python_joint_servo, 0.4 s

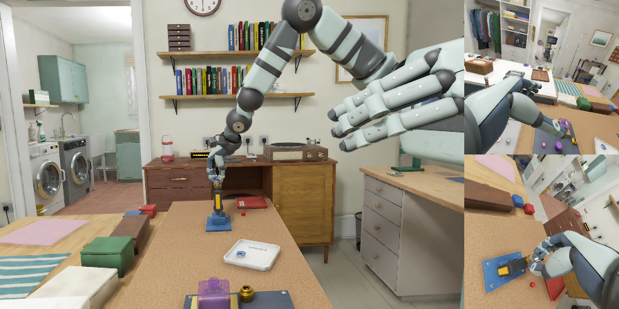R joints 130 -4 -16 109 16 -3 56, 499 -381 142, 0 1 -100, 43 -90 -1, 18, tips 13 23 104, 20 53 105, 5 54 105, -8 34 50. L joints 130 103 68 143 40 6 -9, 419 221 330, 29 -83 -48, -95 -30 -4, 81, tips 13 10 103, 18 -89 104, 3 -89 105, -11 -90 102. Torso joints 781. Base. Camera 593 450 338, -17 -98 -14, -99 17 -2
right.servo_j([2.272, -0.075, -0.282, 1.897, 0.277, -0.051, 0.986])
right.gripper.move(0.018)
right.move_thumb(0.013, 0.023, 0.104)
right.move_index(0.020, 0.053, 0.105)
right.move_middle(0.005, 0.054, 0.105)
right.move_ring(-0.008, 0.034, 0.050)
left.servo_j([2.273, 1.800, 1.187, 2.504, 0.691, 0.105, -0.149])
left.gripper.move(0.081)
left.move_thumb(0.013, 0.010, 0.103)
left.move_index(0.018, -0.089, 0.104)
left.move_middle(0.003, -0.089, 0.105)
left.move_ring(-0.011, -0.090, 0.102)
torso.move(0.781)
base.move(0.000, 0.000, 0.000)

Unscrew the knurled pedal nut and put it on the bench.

right.servo_j([2.344, 0.158, -0.476, 1.979, -0.294, 0.284, -0.052])
right.gripper.move(0.003)
right.move_thumb(0.014, 0.036, 0.100)
right.move_index(0.019, 0.046, 0.103)
right.move_middle(0.005, 0.048, 0.103)
right.move_ring(-0.008, 0.034, 0.048)
left.servo_j([2.273, 1.800, 1.187, 2.503, 0.691, 0.105, -0.150])
